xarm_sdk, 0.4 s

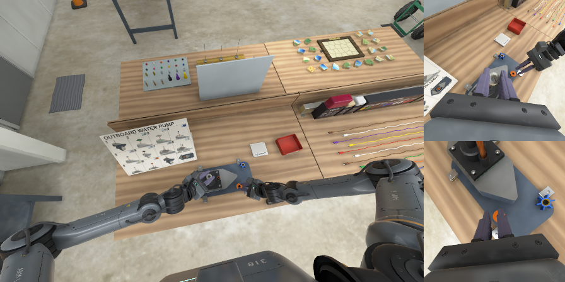R 251 -190 83, 28 47 -84, 86 -52 0, 17. L 319 -20 257, 37 -67 -64, -87 -49 0, 23. Base. Head -12 69. Camera 215 -11 967, 36 -7 -93, -20 -98 0
right.set_servo_cartesian([250.7, -189.6, 83.3, -179.8, -33.2, 58.8])
right.set_gripper_position(157)
left.set_servo_cartesian([319.0, -19.5, 256.9, -179.9, -50.0, -60.8])
left.set_gripper_position(208)
base.move(0.0, 0.0, 0.0)
head.move(-11.6, 68.8)

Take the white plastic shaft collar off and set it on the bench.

right.set_servo_cartesian([263.1, -149.9, 105.9, -179.4, -13.3, 59.1])
left.set_servo_cartesian([288.3, 42.6, 245.5, -180.0, -49.9, -60.8])
left.set_gripper_position(154)
base.move(-0.1, 0.2, 0.0)
